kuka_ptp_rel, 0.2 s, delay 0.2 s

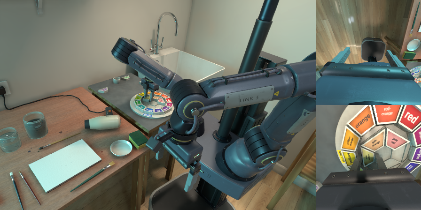R joints 32 49 -91 121 73 61 15, 33 -522 34, 1 -1 -100, -17 99 -1, 41. L joints -26 18 -3 92 -18 78 27, 427 126 279, 0 0 -100, 0 -100 0, 110. Torso joints 457. Base. Camera 715 363 720, -55 -63 -55, -79 60 10

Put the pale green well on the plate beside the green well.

R: PTP_REL {A1 -1.56, A2 -0.45, A3 -3.25, A4 -0.64, A5 -2.27, A6 2.09, A7 1.33}
R: GRIP(46.6)
L: PTP_REL {A1 -0.04, A2 -0.01, A3 0.01, A4 -0.15, A5 0.01, A6 0.18, A7 0.00}
SET_torso({t1 -1.0})
